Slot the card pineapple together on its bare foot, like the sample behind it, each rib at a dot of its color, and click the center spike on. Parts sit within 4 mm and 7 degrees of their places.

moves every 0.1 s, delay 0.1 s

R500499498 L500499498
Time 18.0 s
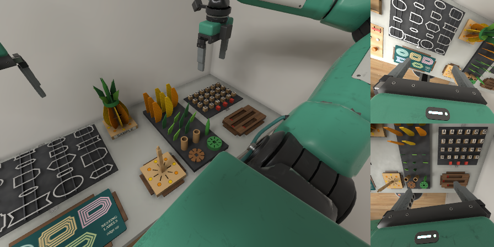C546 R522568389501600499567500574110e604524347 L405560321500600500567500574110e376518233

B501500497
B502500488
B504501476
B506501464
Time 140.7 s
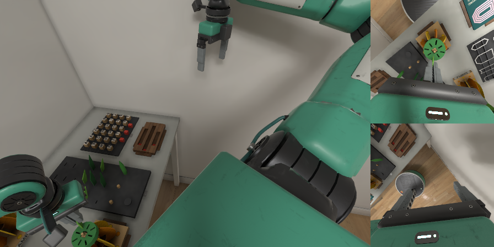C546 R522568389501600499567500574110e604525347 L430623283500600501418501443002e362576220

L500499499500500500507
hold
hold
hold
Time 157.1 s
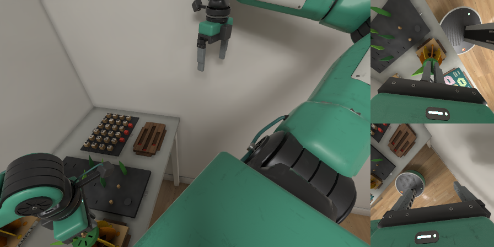C546 R522568389501600499567500574110e604525347 L442617281500600500555500416009e365573229

L490480522500496500500
L482491538500491500500
L477503548500486500500
L475512553501482500504
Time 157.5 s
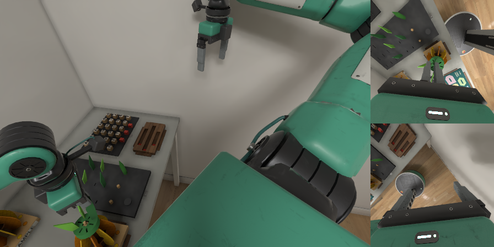C546 R522568389501600499567500574110e604525347 L436611293500600500562500421009e366568232

L474520553501479500500
L475523552500476501500e512508519
L477525550500476501500e515508522
L478529549501476501500e517512522
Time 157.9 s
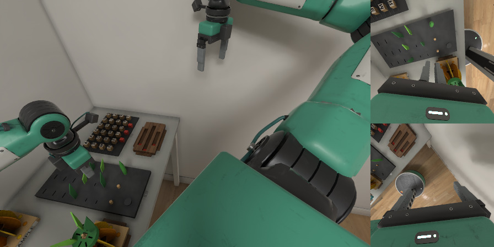C546 R522568389501600499567500574110e605525347 L425619316501600499584499446013e370571239

L479534546501477501500
L480537542501479501500
L483541534501484500500
L487540525502489500500
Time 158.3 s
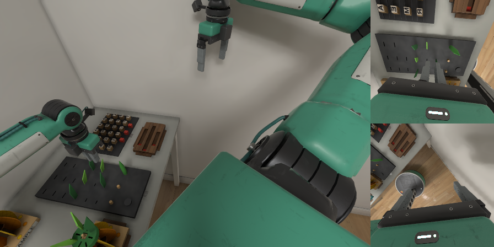C546 R522569389501600499567500574110e604525347 L416634336501600499597499475013e378577249

L493531514
L498520505501498501500
L500510500
hold
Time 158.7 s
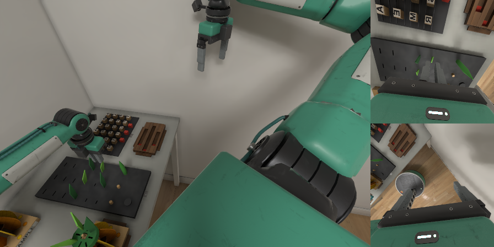C546 R522568388501600499567500574110e605525347 L413646342500600500599499483013e384584253

hold
hold
L500507499
L500514499
L500518498e504507502
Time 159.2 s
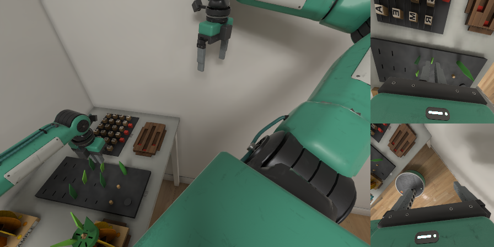C546 R522569389501600499567500574110e604525347 L413648342500600500599500483013e384585253

L500518498e504506502
L500513499
L500507499
L500503498
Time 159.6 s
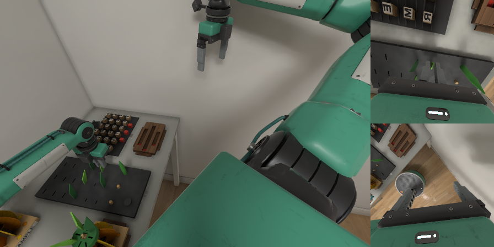C546 R522568389501600499567500574110e604525347 L413656342500600500598500483013e386588253

L500500498
hold
L500498499500500500487
hold
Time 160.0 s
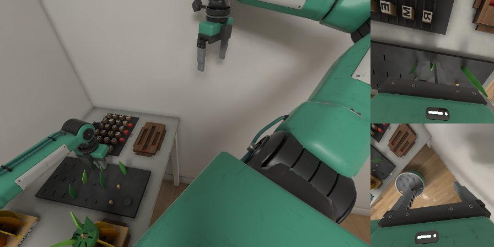C546 R522568389501600499567500574110e604525347 L413657342500600500599500483013e386589253

L500499499
hold
hold
hold
L500490499
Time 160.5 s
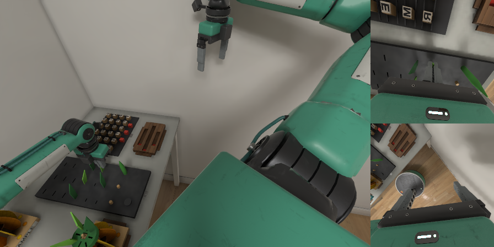C546 R522568389501600499567500574110e604525347 L413657342500600500598500483002e386589253

L500479498500501500500
L501465496501504500500
L503454491500510500500
L506448482500522500500e485471493
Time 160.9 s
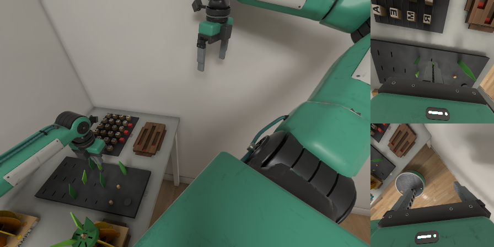C546 R522568388501600499567500574110e604525346 L413646341500600501598500478002e384585252

L509447472500534500500
L512453464499541500500
L514461460498545500500
L514469459499546500500
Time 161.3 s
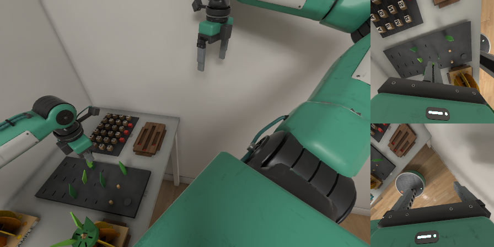C546 R522568389501600499567500574110e604525347 L418624329500600501574501432002e376573247

L515474458499546499500
L515479457499546499500e486487480
L515482456499546500500
L516485454500546500500
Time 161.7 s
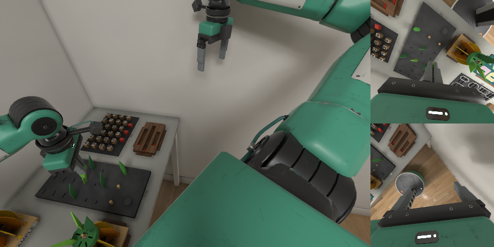C546 R522569389501600499567500574110e604525347 L424614311499600500513500401002e369567238

L517487452500546500500
L518491448499546500500
L519495445499546499500
L520500443499541499500
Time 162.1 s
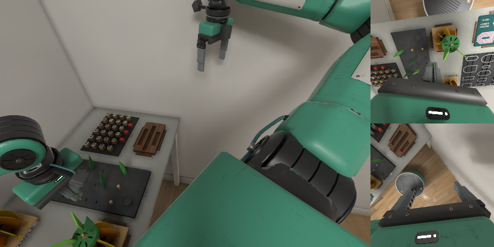C546 R522569389501600499567500574110e604525347 L431610293499600501454500411002e364564229

L519507445499533500500
L515515457499521500500e495508487
L510520473
L505517487
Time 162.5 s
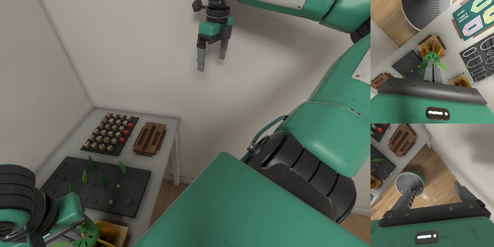C546 R522568389501600499567500574110e604525347 L439613271499600501417499444002e361566222

L502511496
L500505498
L500501498
hold
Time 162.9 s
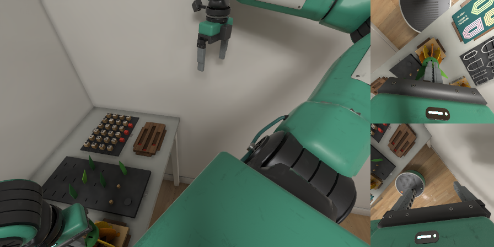C546 R522568389501600499567500574110e604525347 L439618269499600500417499444002e361570220

hold
L500500499
L501502498501500499500
L502503498
L501504498
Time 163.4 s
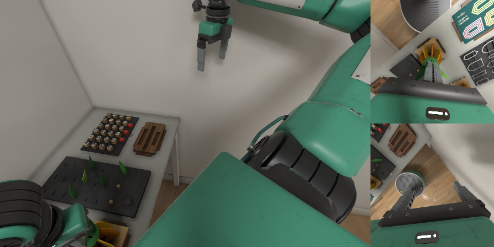C546 R522568389501600499567500574110e604525347 L439618269499600501417500444002e361570220

L500505498
L500505498
L500505499
L500505499
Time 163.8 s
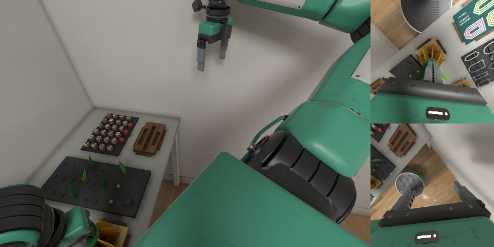C546 R522568389501600499567500574110e604525347 L440620268500600501417501444002e361572219

L500505499
L500505498
L500504498
hold
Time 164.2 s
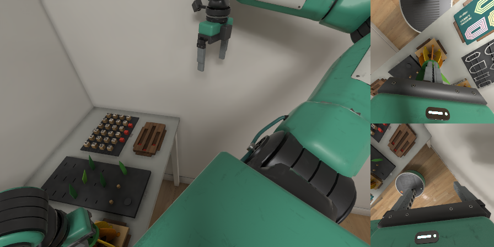C546 R522568389501600499567500574110e604525347 L440623268500600501417501444002e361573219

hold
L500500499500500500509
L500499499500500500510
L500499499500500500507
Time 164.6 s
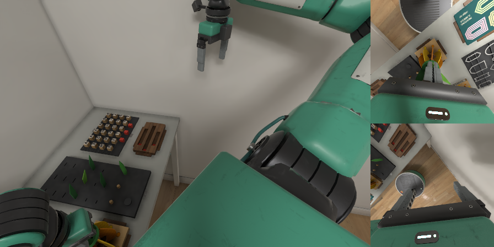C546 R522568389501600499567500574110e604525347 L440623268500600501417500444011e361573219

hold
hold
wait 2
L501489499
L500478499500499500500
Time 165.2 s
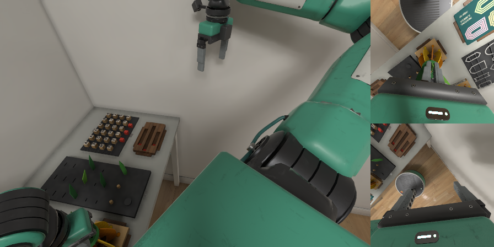C546 R522568389501600499567500574110e604525347 L440623268500600501417500444008e361573219

L500469499500494500500
L501465499500487500500
L501465501500472500500
L501468504500458500500
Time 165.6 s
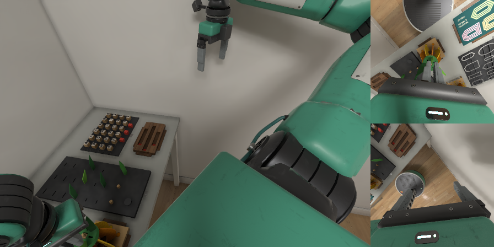C546 R522568389501600499567500574110e604525347 L440611269500600501423501436008e361566221

Re499500501 L501473506499453500500e502477507
L502478509499452500505e502477507
L503485514500452500500
L504493518500451500500
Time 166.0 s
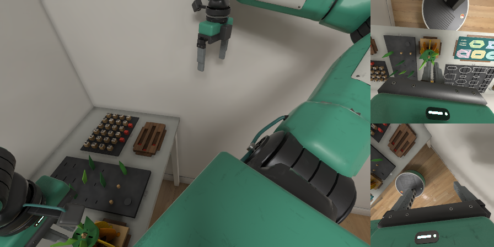C546 R522568389501600499567500574110e604525347 L440599272500600500480500402013e362556224

L503506516500454500500
L502517512500460500500
L501520507500473500500
L501517502500486500500
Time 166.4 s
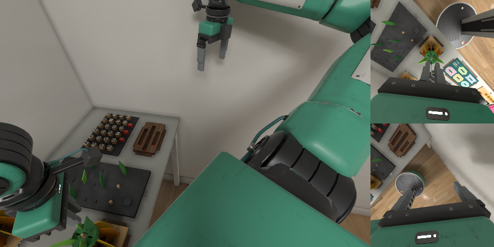C546 R522568389501600499567500574110e604525347 L442601279500600500546500411013e364554229

L501509499
hold
L500500498
hold
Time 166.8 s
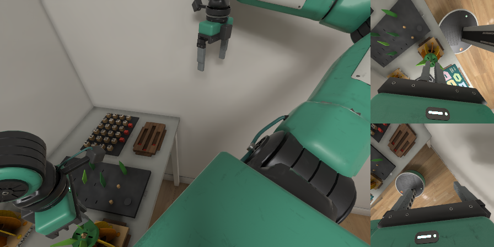C546 R522568389501600499567500574110e604525347 L442605280500600500557500418013e364556229

hold
hold
L500507499
L500515499
L500518498
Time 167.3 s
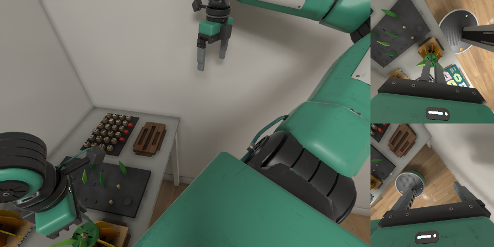C546 R522568389501600499567500574110e604525347 L442607280500600500557500418013e364557229

L500518498
L501513498
L501507499
L500503498
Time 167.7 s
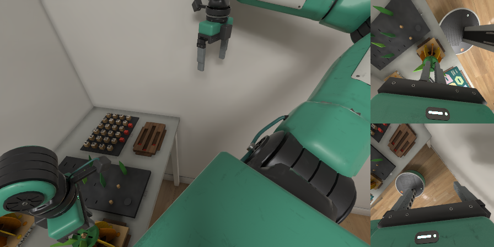C546 R522568389501600499567500574110e604525347 L442614280500600500557500418013e364562229

hold
hold
L500499499501500500487
hold
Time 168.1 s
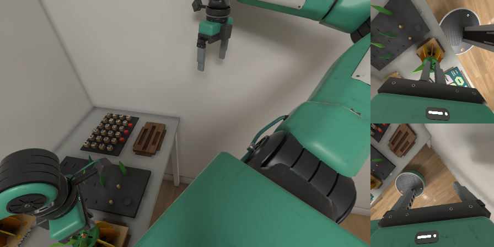C546 R522568389501600499567500574110e604525347 L442615280500600500557500418013e364563229

hold
hold
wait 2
L500495499
L500490499
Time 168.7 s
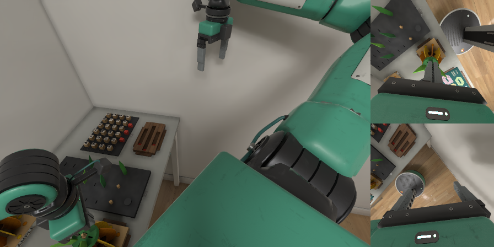C546 R522568389501600499567500574110e604525347 L442615280500600501557500418002e364563229

L500488498
L501489498
hold
L500497499
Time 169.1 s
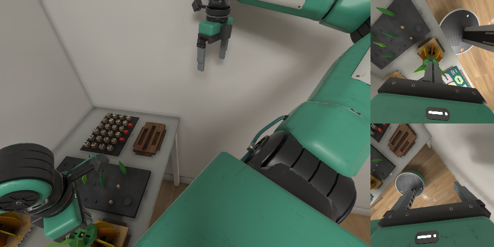C546 R522568389501600499567500574110e604525347 L442612280500600501557500418002e364560229

hold
hold
hold
L500500498500501500500
L500500497500502500500
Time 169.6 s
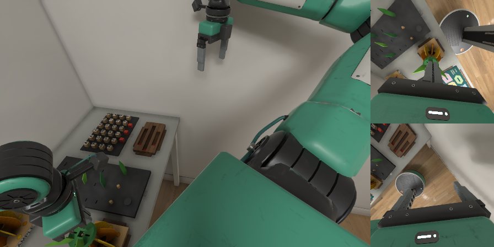C546 R522568389501600499567500574110e604525347 L442610280500600501557500418002e364560229

L500502497
L500504498
L500505499
L500505499
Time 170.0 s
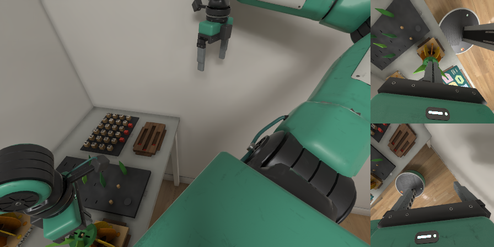C546 R522568389501600499567500574110e604525347 L442612280500600500555500417002e364561229

L500505499
L500505498
L500505498
L500503498
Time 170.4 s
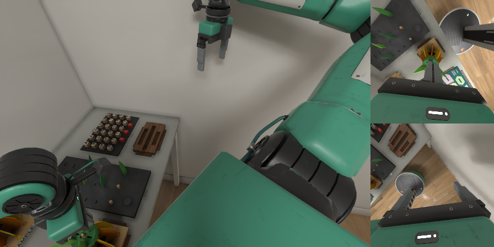C546 R522568389501600499567500574110e604525347 L442614280500600501555500417002e364562229

L500501498
hold
hold
L502500500498499503500e504493510
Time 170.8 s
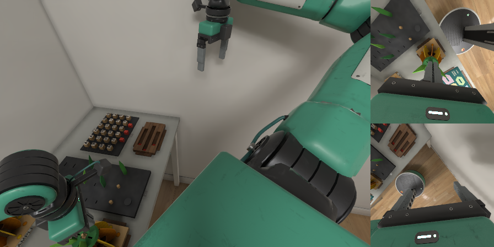C546 R522568389501600499567500574110e604525347 L442615280500600501555500417002e364563229

L503500501496499507500
L503499501495499507500
L503499501496499506500
hold
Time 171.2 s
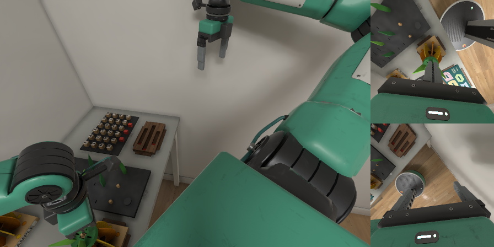C546 R522567389501600499567500574110e604524347 L443615281492600495557500418002e367559235

L500499498
L499498497502500497500
L498497497503501495500
L498497497503500496500
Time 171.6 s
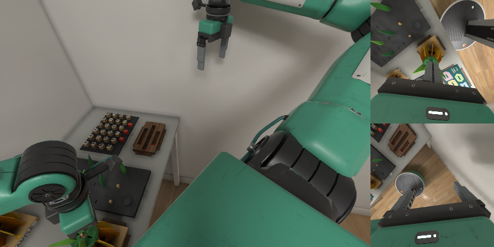C546 R522567389501600499567500574110e604524347 L443614280493600495557500418002e368558236

L499497498502500497500
L499497498
L500497498
hold
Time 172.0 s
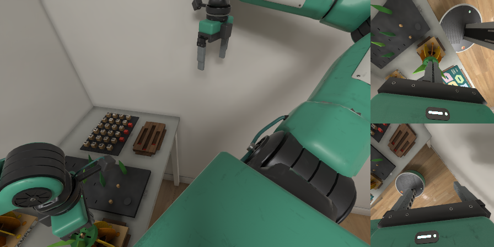C546 R522567389501600499567500574110e604524347 L442613280497600498556500417002e366559232

hold
hold
L499499498502499498500
L498499498504499496500
L498499497504500496500
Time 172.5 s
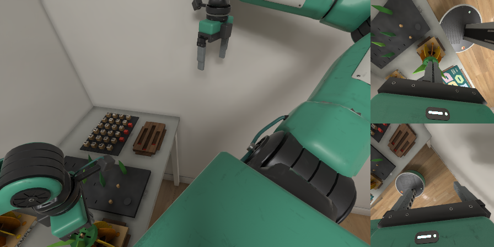C546 R522567389501600499567500574110e604524347 L442613280498600499557500418002e365559231

L499499497502500497500
hold
L500499499
hold
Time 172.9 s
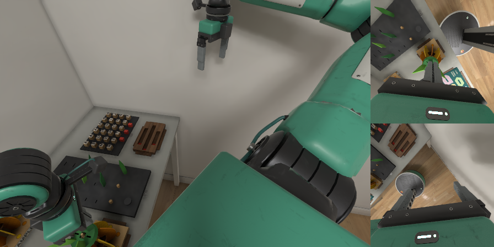C546 R522567389501600499567500574110e604524347 L442613280502600502557501418002e363561227

L500497499
hold
L501497498
hold
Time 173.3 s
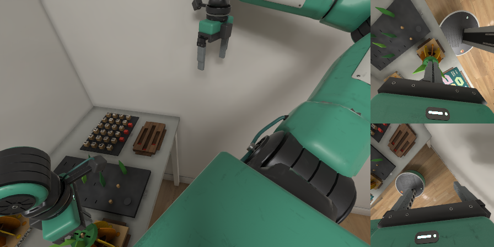C546 R522567389501600499567500574110e604524347 L442612280502600502557501418002e363561227

hold
L500499499
hold
hold
L499499498502500498500
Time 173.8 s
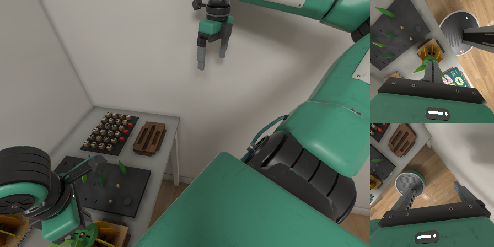C546 R522567389501600499567500574110e604524347 L442612280502600502557501418002e363560227

L498499497504500496500
L498499497503500496500
L499499497
L500497498
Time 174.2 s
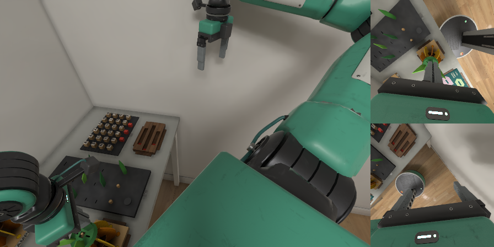C546 R522567389501600499567500574110e604524347 L441612279506600506557501418002e362562223

L500495498
L500493498
hold
hold
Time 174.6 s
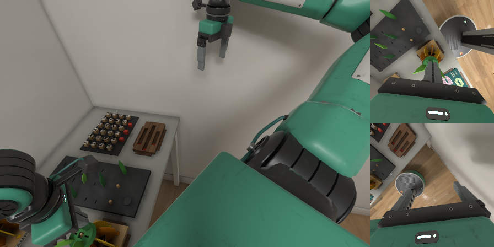C546 R522567389501600499567500574110e604524347 L441610279506600505557501418002e361561223

L500498499
hold
hold
hold
L501501499
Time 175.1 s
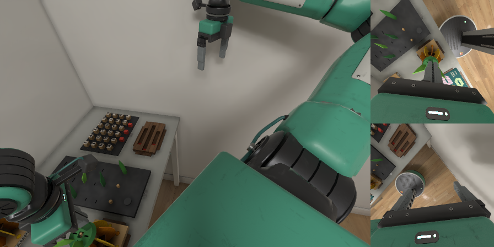C546 R522567389501600499567500574110e604524347 L441610279506600505557501418002e361561223

L502503499500501501500
L502504499499501502500
L502504500498500503500
L502503500498500503500
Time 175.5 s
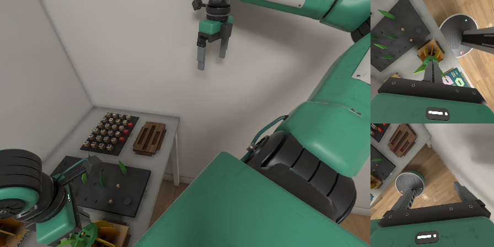C546 R522567389501600499567500574110e604524347 L441612280504600504556501417002e362561225

L502504500498500504500
L502504499497500504500
L502503499497500504500
L502503500498500503500
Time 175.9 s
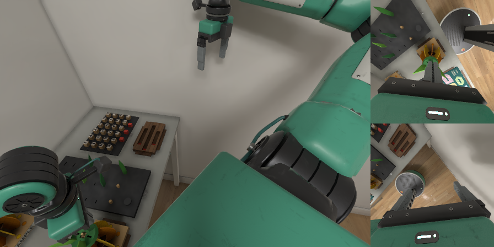C546 R522567389501600499567500574110e604524347 L442613280499600500556501417002e364560230

L501502499
L500501498
hold
hold
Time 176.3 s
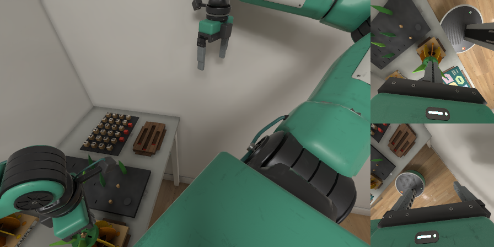C546 R522567389501600499567500574110e604524347 L442614280497600499556501417002e365560232

hold
R495503491500499501460
R488508482500497503460
R478515469500492508460
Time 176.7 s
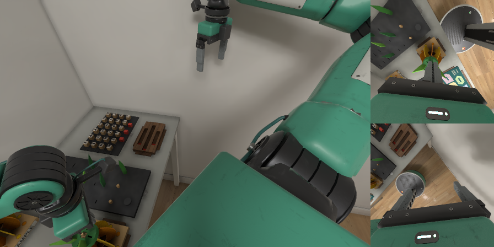C546 R520569386500600499566501575100e604525347 L442614280497600499556501417002e365560232

R469521458500487513460e508530507
R464523453499483518460e509538507
R462523450499479522460e509531501
R461523448499476524473e510515494
